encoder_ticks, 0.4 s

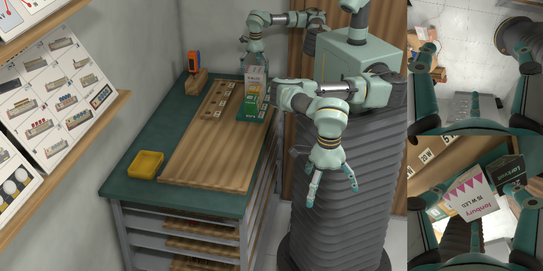R joints 103 127 -97 117 -135 118 -43, 121 -608 199, 0 -1 -100, -99 12 -1, 112, tips 0 -64 147, 55 32 147, -56 32 147. L joints 98 -11 75 101 30 132 130, 424 438 357, 0 0 -100, 0 -100 0, 142, tips 0 82 147, 71 -41 147, -71 -41 147. Torso joints 491. Base. Camera 1047 1276 1241, -26 -78 -57, -93 36 -6
3216,3493,944,3375,507,3388,1561,112,0,-64,147,55,32,147,-56,32,147,3168,1918,2900,3192,2388,3555,3524,142,0,82,147,71,-41,147,-71,-41,147,491,0,0,2048

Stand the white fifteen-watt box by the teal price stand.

3136,3475,1107,3370,533,3495,1509,112,0,-64,147,56,32,147,-56,32,147,3169,1917,2900,3191,2386,3556,3524,142,0,82,147,71,-41,147,-71,-41,147,490,0,0,2048
